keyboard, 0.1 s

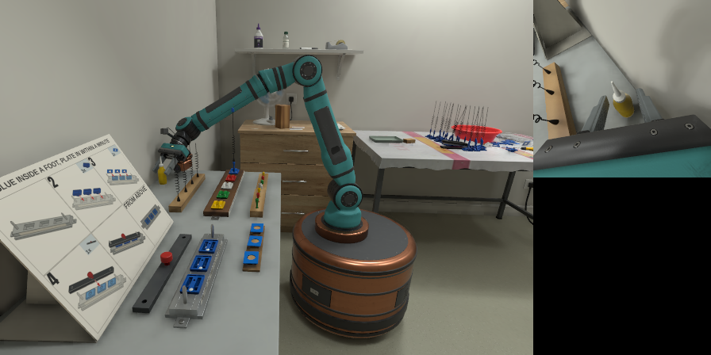R -406 380 1135, -34 60 -73, -91 0 43, 49. Base. Camera 434, 0 33 94, 100 -1 0

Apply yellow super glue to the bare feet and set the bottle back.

-
